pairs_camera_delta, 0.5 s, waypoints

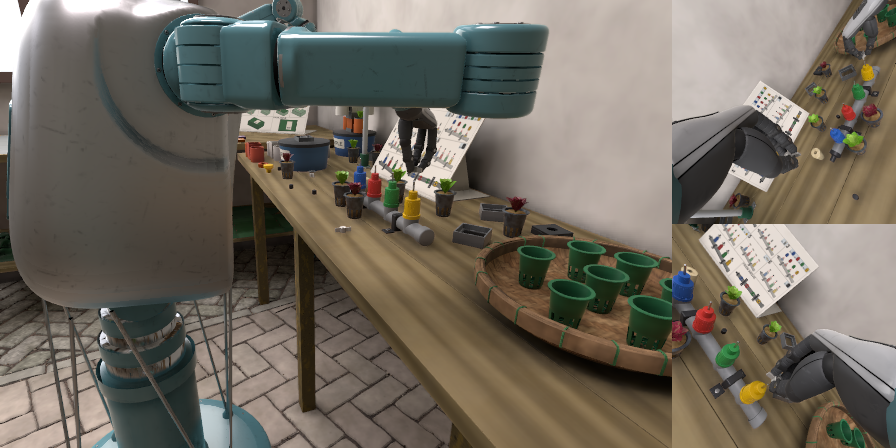R 159 -120 803, -1 94 34, 79 -20 58, 4, tips 16 36 125, 24 54 126, 6 55 126. L -22 -362 1069, -1 94 34, -100 -3 6, 4, tips 15 -36 125, 24 -53 125, 6 -58 125. Base. Camera 1078, 1 -94 -34

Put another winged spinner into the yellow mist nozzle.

R: position x=+0 y=+20 z=+8 rotation rx=+0.2 ry=+7.5 rz=+2.5 grip=-4 thumb thumb_x=+3 thumb_y=+10 thumb_z=-3 index index_x=-2 index_y=-6 index_z=-2 middle middle_x=+0 middle_y=-4 middle_z=-2 | L: position x=+0 y=+0 z=+0 grip=-4 thumb thumb_x=-1 thumb_y=-5 thumb_z=-1 index index_x=+0 index_y=+1 index_z=-1 middle middle_x=-1 middle_y=+4 middle_z=-2 | base forward=+0 left=+0 turn_left=+0.0
